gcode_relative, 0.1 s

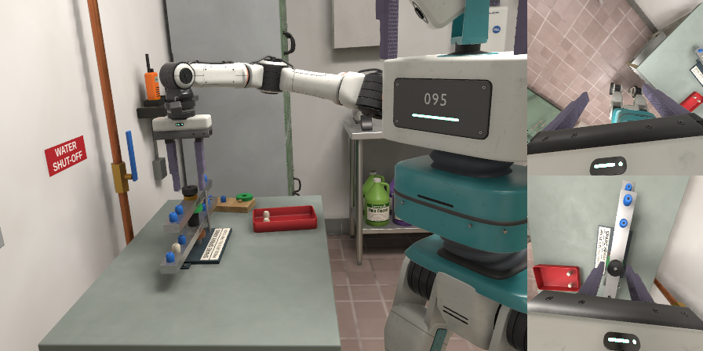R 467 -444 164, 0 0 -100, 84 -55 0, 50. L 381 206 456, 0 -1 -100, 29 -96 1, 128. Base. Camera 787 524 459, -46 -85 -27, -87 49 -6

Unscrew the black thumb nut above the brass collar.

T1 G91 G1 X0.1 Y0.0 Z-2.1
